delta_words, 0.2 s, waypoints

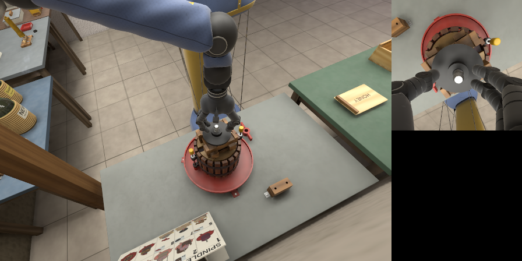R 17 579 405, -2 100 0, -98 -2 18, 58, tips 0 -43 176, 15 38 178, -15 38 178. Base. Camera 1631, -9 82 56, 99 11 0

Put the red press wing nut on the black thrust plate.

R right 10 up 15 away 18 tipnear 3 cw 10 tipright 1 open 2t500501500i500502500m500503500 B500500500
